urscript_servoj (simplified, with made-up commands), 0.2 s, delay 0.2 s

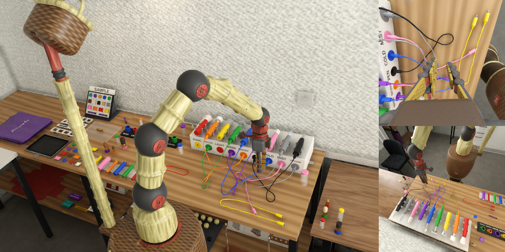R joints 26 12 33 91 0 43 56, 532 -243 170, 1 0 -100, -99 -13 -1, 22. Torso joints 246. Base. Camera -702 -671 1319, 70 44 -57, 46 -88 -11
servoj([0.4551, 0.2165, 0.5826, 1.5863, 0.0078, 0.7467, 0.9759])
rq_move(212)
set_torso([0.246])
set_base([0.000, 0.000, 0.0000])

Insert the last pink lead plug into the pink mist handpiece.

servoj([0.5458, 0.0910, 0.6346, 1.7436, 0.0050, 0.6793, 1.5266])
set_base([0.000, 0.000, 0.0002])
